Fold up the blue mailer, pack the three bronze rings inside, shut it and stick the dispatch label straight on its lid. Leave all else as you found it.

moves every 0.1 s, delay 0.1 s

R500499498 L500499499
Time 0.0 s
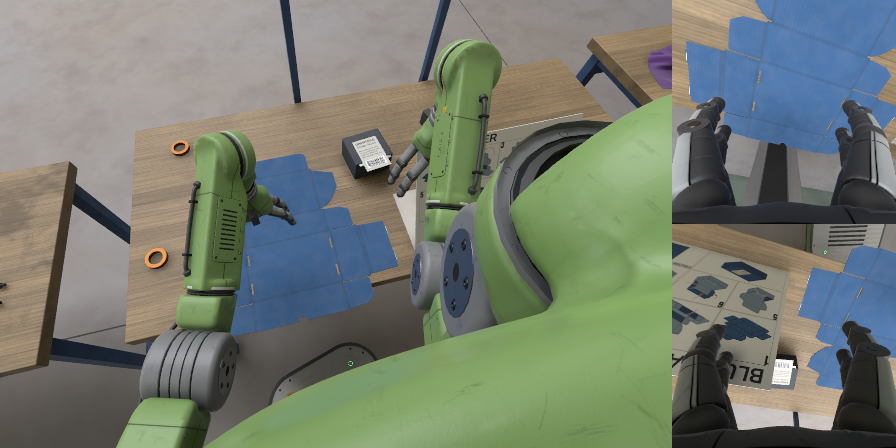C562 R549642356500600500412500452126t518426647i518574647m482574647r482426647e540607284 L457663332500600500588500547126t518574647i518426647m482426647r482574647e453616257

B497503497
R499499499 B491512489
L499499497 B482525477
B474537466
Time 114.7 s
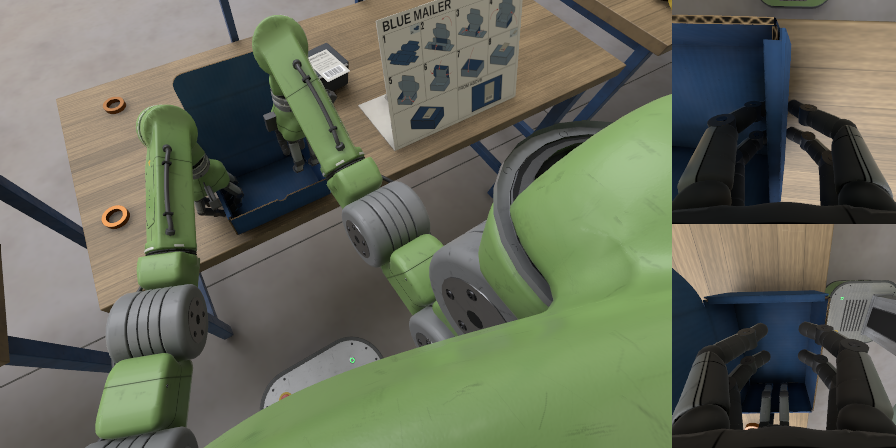C562 R481639365500600500547500412034t518475646i518525647m482525647r482475646e518600302 L436661347506600503412507452008t518511644i518487644m482487644r482510645e444608269

Lt500502500i500498500m500498500r500502500
Lt500509501i500492501m500492501r500510501
Lt500510502i500490502m500490502r500512502
Li500492502m500493502r500509502
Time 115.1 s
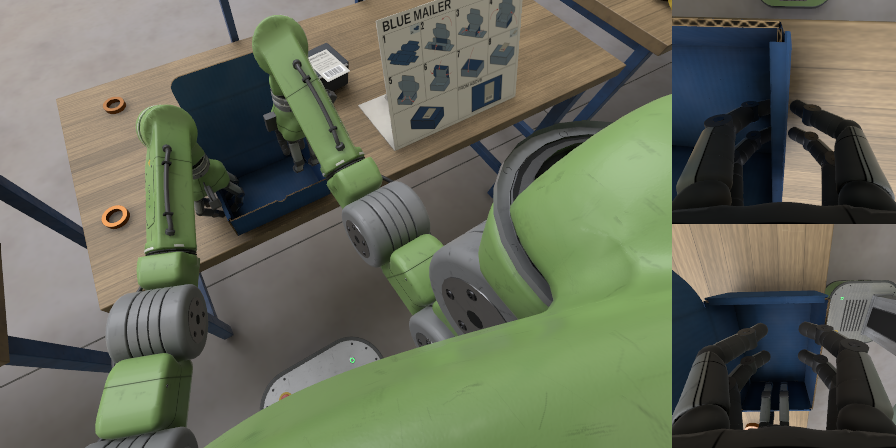C562 R481639365500600500547500412034t518475646i518525647m482525647r482475646e518600302 L436661347507600503412507452022t518518645i518481645m482480645r482518645e444608269

Lt500504501i500497502
hold
Lr500501500
Lt500501500
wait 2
L500481499499501502500t500502500i500497500m500498500r500502500
L501463499499502504500
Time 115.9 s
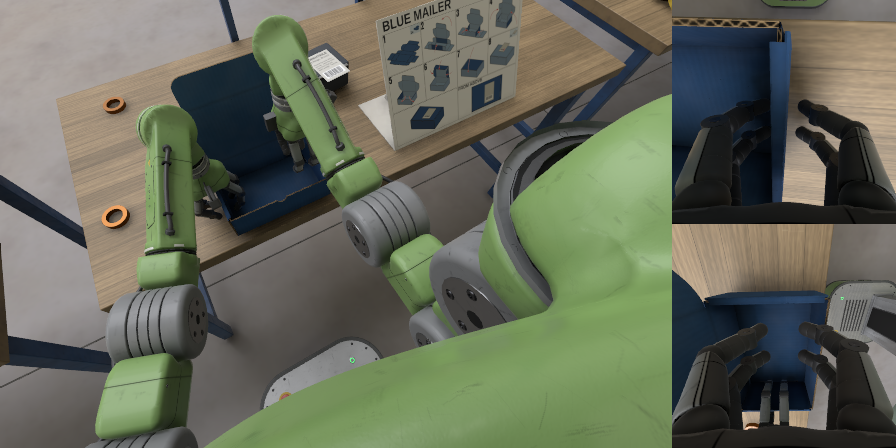C562 R481639365500600500547500412034t518475646i518525647m482525647r482475646e518600302 L436661347507600503412507452029t518523646i518478647m482477646r482523646e444608269

L503453500498501505500i500498500r500502500
L506458501498500504500
L514473506498500502500
L519490509
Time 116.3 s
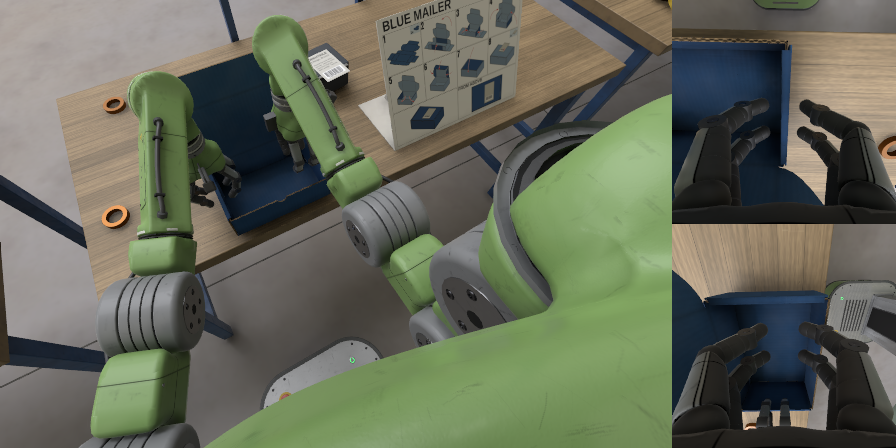C562 R481639365500600500547500412034t518475646i518525647m482525647r482475646e518600302 L437646347501600501412501453033t518524646i518475647m482475646r482525646e445599272

L515503507
L506507503
L501510499
L500511498
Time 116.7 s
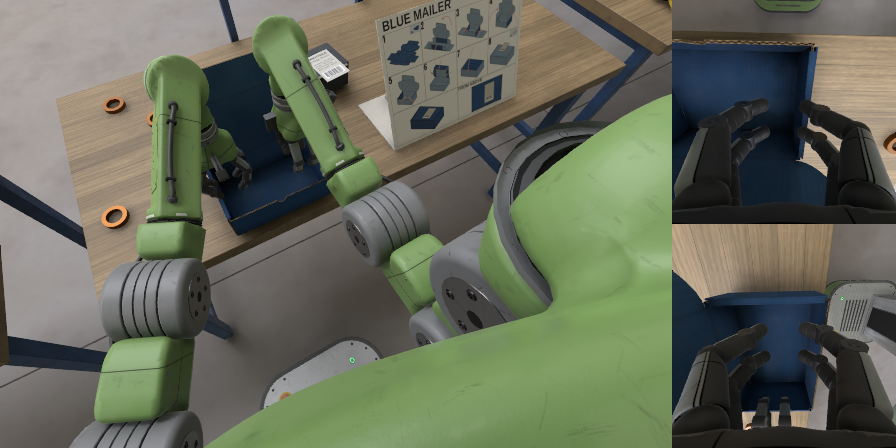C562 R481639365500600500547499412034t518475646i518525647m482525647r482475646e518600302 L442645350500600499411500453033t518524646i518475647m482475646r482525646e447597275

L500510498t500501501
L500509498r500502501
L500500498t501503502r500503501
L500491498
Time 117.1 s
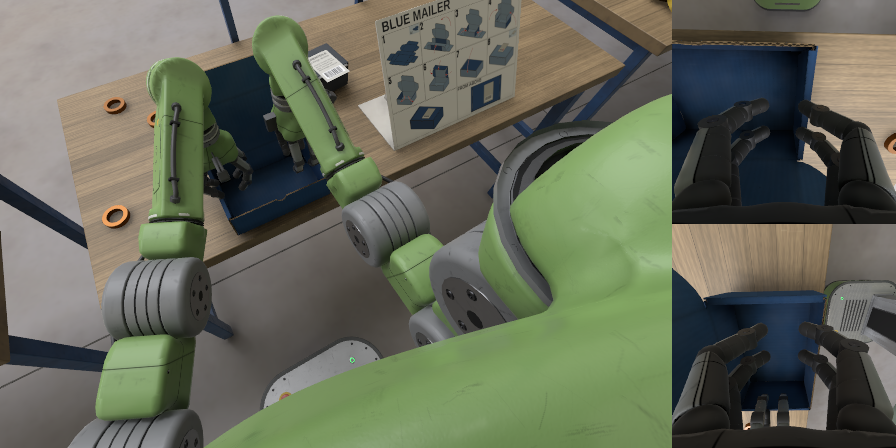C562 R481639365500600500547500412034t518475646i518525647m482525647r482475646e517600303 L442645351499600499411499454032t518523645i518475647m482475646r482523646e447597276

L500484499t501503502r500503501
L500479498t500500501r500501500
L501486498501500500500t500499499
L500494498r500499500
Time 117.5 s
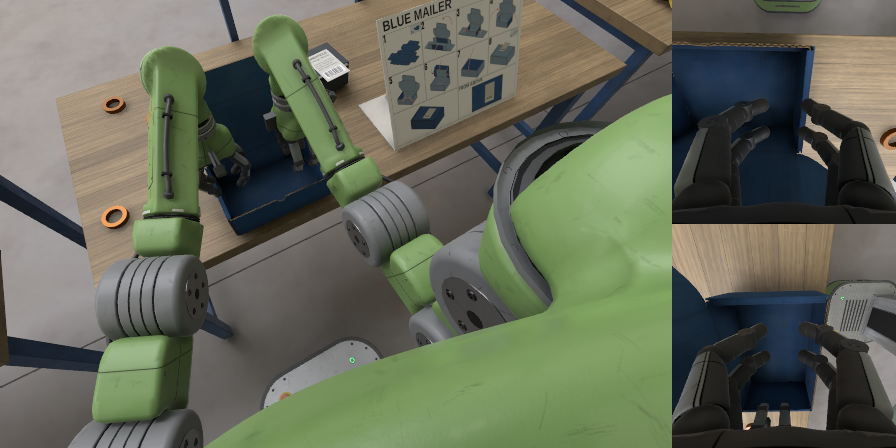C562 R481639365500600500547500412034t518475646i518525647m482525647r482475646e518600302 L442639350500600500411500453035t519526648i518475647m482475646r482526647e447593275

hold
hold
L473503497500511500500t500503500i500497500m500497500r500503500
L447506495499521500500t500509500i500491500m500491500r500509500
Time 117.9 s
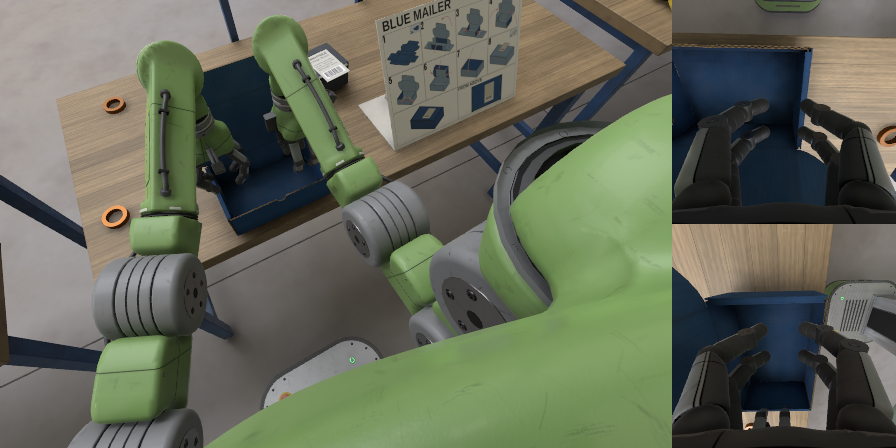C562 R481639365500600500547499412034t518475646i518525647m482525647r482475646e518600302 L442639350500600500411500455034t519525646i518475647m482475646r482525647e446594275

L433508493499526500500t500514500i500486500m500486500r500514500
L433508492500526500500t500513500i500486500m500486500r500514500
L434507491500527500500
L434507490500527500500
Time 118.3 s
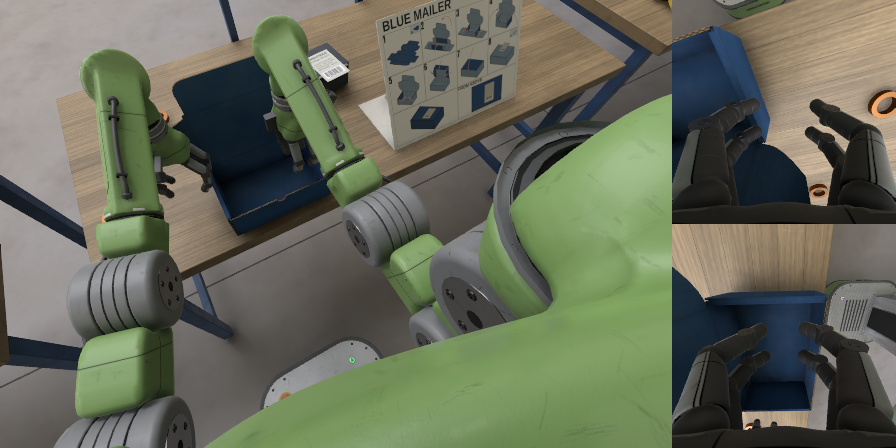C562 R481639365500600500547500412034t518475646i518525647m482525647r482475646e518600302 L418642348500600499401500485059t519538646i518463647m482463646r482537647e437596276

L435506490501527501500
L435506489501526501500
L435505488501527501500
L438505487501525501500
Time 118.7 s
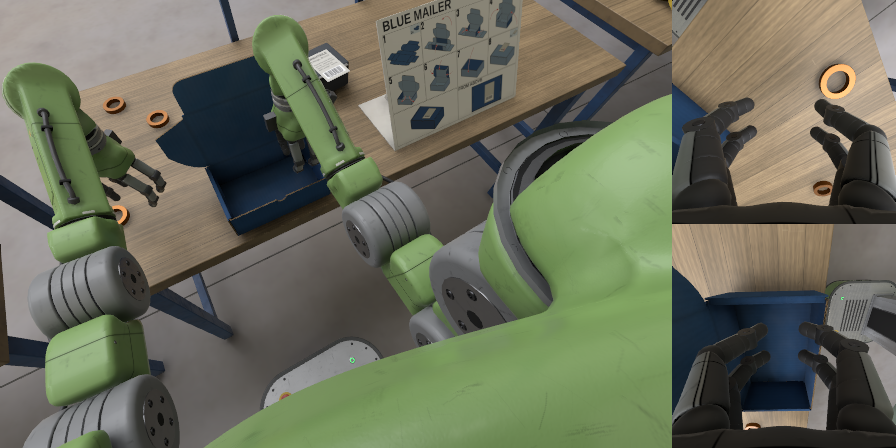C562 R481639365500600500547500412034t518475646i518525647m482525647r482475646e518600302 L388645344501600499404501527067t519541646i518459647m482459646r482542647e420598278

L460502491502516501500
L485500496501506501500
L500499499
hold
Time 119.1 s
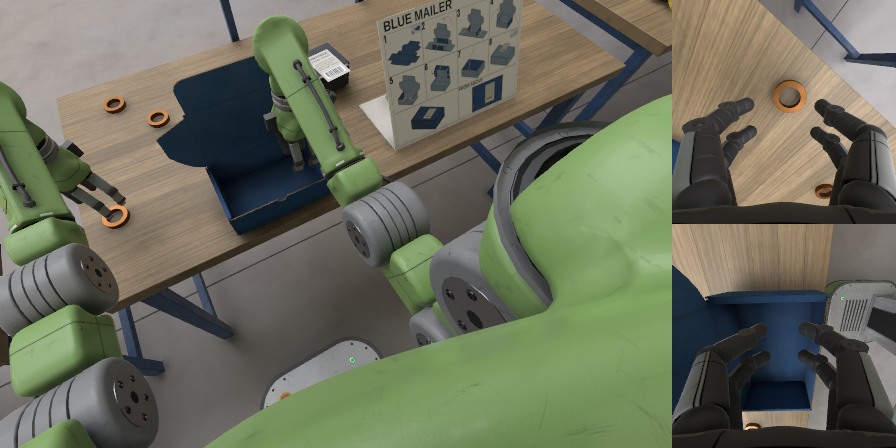C562 R481639365500600500547500412034t518475646i518525647m482525647r482475646e519600302 L374647342500600500411500545067t519541646i518459647m482459646r482542647e415598278

hold
hold
L501499500
hold
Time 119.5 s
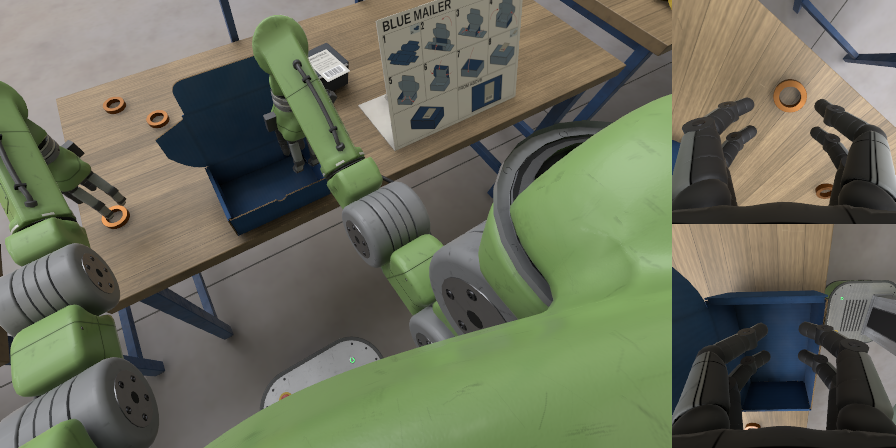C562 R481639365500600500547500412034t518475646i518525647m482525647r482475646e518600302 L374647342500600500411500545067t519541646i518459647m482459646r482542647e415598278

hold
L502499499
hold
hold
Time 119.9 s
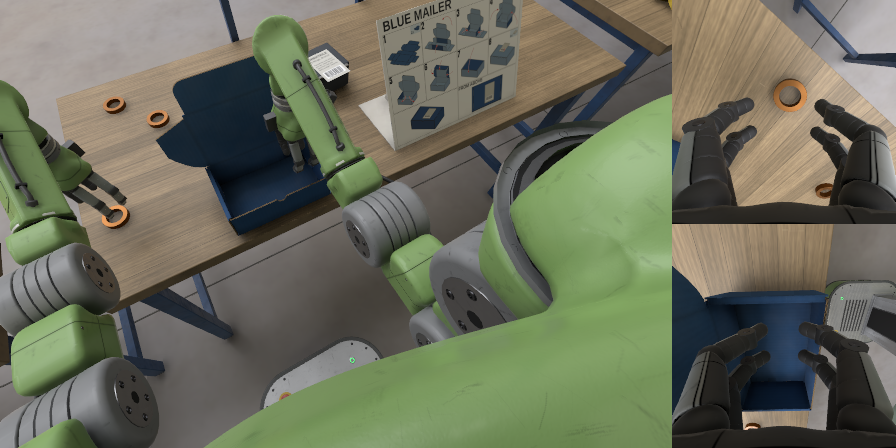C562 R481639365500600500547500412034t518475646i518525647m482525647r482475646e518600302 L375647342500600500411500545067t519541646i518459647m482459646r482542647e415598278

L495515500
L491530500
L493537500
L497532500
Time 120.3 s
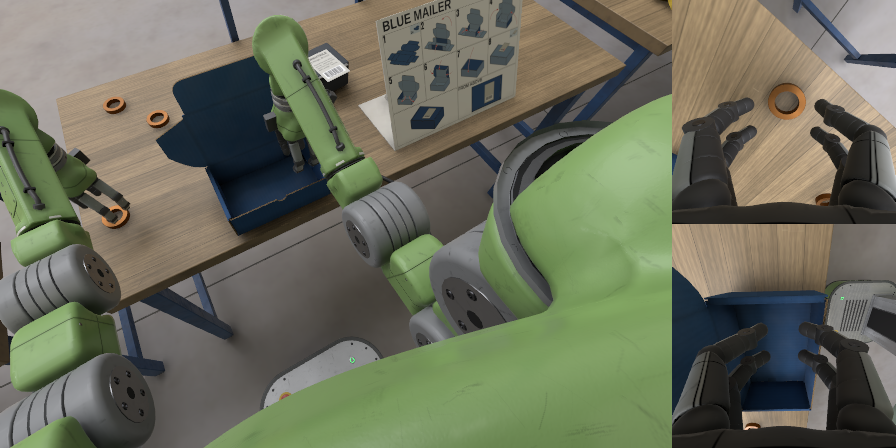C562 R481639365500600500547500412034t518475646i518525647m482525647r482475646e518600302 L372654342500600499411500545067t519541646i518459647m482458646r482542647e414600278

L500525498
L501515498
L501507499
hold
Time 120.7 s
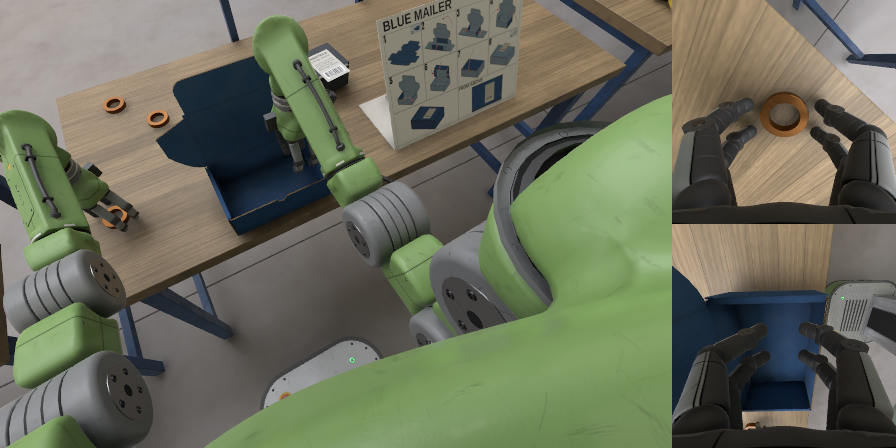C562 R481639365500600500547500412034t518475646i518525647m482525647r482475646e518600302 L372664342500600500411500545067t519541646i518459647m482458646r482542647e414603278

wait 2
Lt500495500i500505500m500505500r500495500
hold
Lt500495500i500505500m500505500
Lt500495500i500505500m500505500r500495500
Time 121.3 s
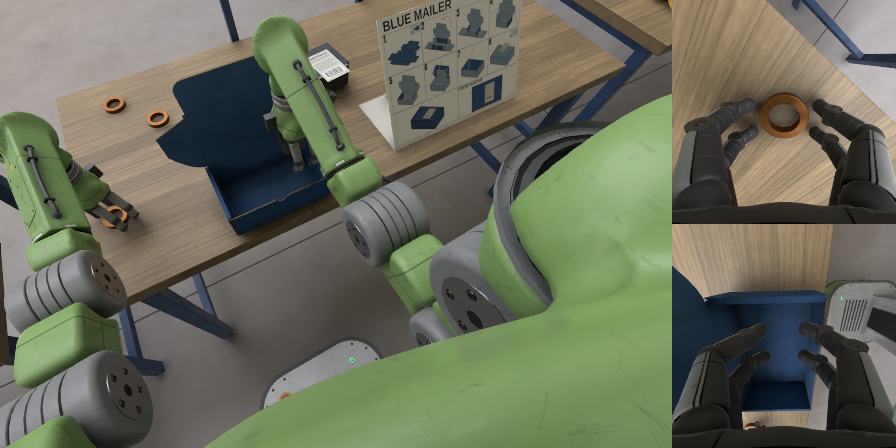C562 R481639365500600500547500412034t518475646i518525647m482525647r482475646e518600302 L372664343500600500411500545059t519537646i518462647m482462646r482538647e414603278

Lt500495500i500505500m500505500r500495500
Lt500495500i500505500m500505500r500495500
Lt500495500i500505500m500505500r500495500
Lt500495500i500505500m500505500r500495500
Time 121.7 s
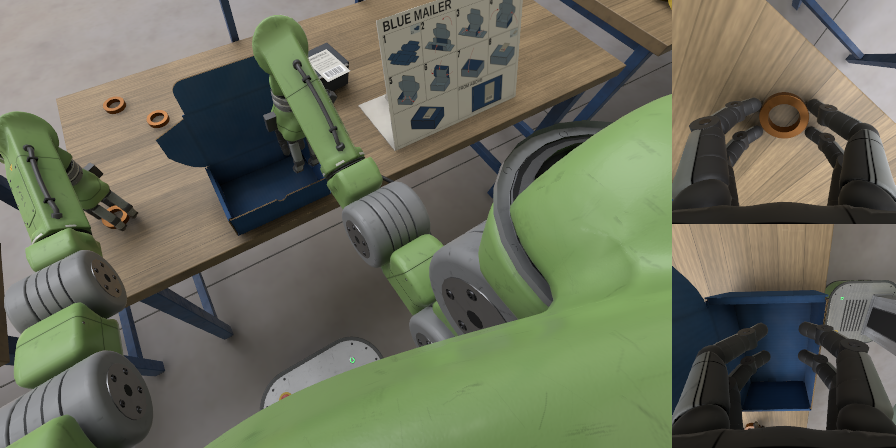C562 R481639365500600500547500412034t518475646i518525647m482525647r482475646e518600302 L372664343500600500411500545048t519532646i518468647m482467646r482534647e414603278

Lt500501500i500505500m500505500r500495500
Li500500499m500505500r500494500
Lm500500501r500494500
Lt500495499i500505499m500504499r500495499
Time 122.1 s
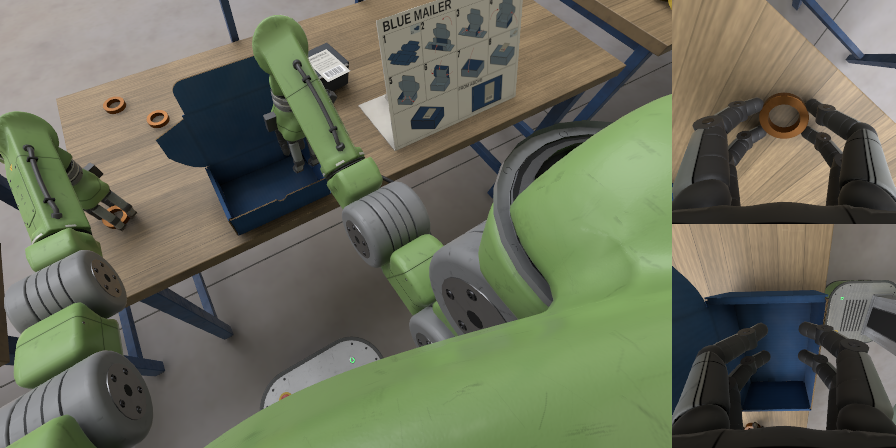C562 R481639365500600500547500412034t518475646i518525647m482525647r482475646e518600302 L372664343500600500411500545047t519532647i518469647m482472647r482530647e414603278

Lt500490498i500514497m500512497r500487496
Lt500485497i500521495m500520494r500480494
L501497499t500486496i500522494m500520493r500479493
L501492499m500519494
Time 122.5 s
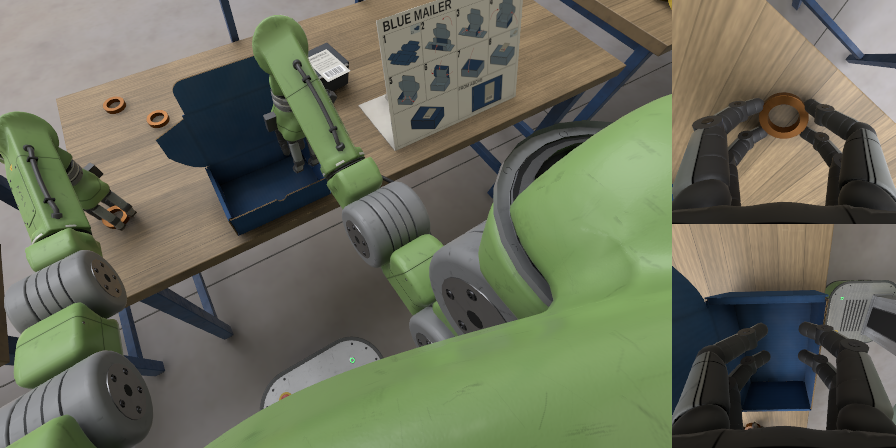C562 R481639365500600500547500412034t518475646i518525647m482525647r482475646e518600302 L372664342500600500411500545042t519529646i518471646m482473646r482527647e414603278

L501481499
L501466499e498493503
L515462503498503500500e504489508
L539473510492508502500e517488517
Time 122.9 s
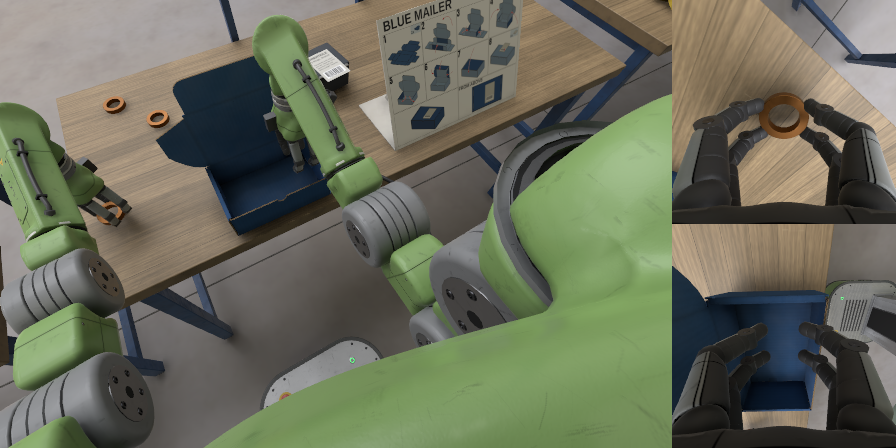C562 R481639365500600500547500412034t518475646i518525647m482525647r482475646e518599302 L372657342500600500411500545042t519529646i518471646m482474646r482527646e414602278

L558484512490511502500
L565489508494512501500
L564490498501513498500
L563491487509515495500
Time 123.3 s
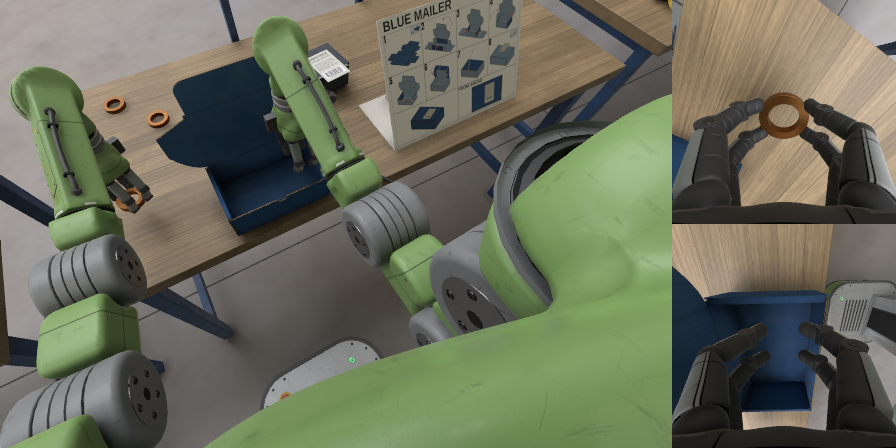C563 R481639365500600499547499412034t518475646i518525647m482525647r482475646e518600301 L394649346497600491419502558042t519529646i518471646m482474646r482527646e427602279

L562488483513516493500
L562481489512517492500
L560477505505517494500
L557480524497516497500
